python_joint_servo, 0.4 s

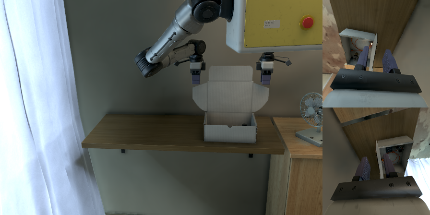R joints 68 36 -101 114 63 -76 4, 400 -124 261, 0 0 -100, -98 20 0, 36. L joints 36 38 -53 105 51 -98 -51, 467 212 261, 0 0 -100, 98 -20 0, 37. Torso joints 592. Base. Camera -1088 414 683, 94 -1 -34, -2 -100 -4
right.servo_j([1.186, 0.634, -1.761, 1.997, 1.104, -1.335, 0.077])
right.gripper.move(0.036)
left.servo_j([0.636, 0.663, -0.917, 1.827, 0.891, -1.704, -0.894])
left.gripper.move(0.037)
torso.move(0.592)
base.move(0.000, 0.000, 0.000)

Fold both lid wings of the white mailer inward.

right.servo_j([1.126, 0.612, -1.784, 1.925, 1.046, -1.283, 0.059])
left.servo_j([0.601, 0.645, -0.943, 1.755, 0.845, -1.625, -0.925])
